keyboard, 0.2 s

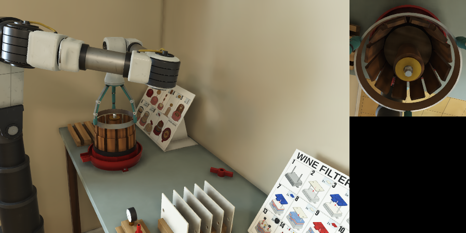R -225 480 1161, 0 100 0, 25 0 -97, 168, tips 0 -89 199, 77 46 200, -80 47 199. Base. Camera 674, 2 37 93, 100 -6 0

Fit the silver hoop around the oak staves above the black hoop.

> f5 x15
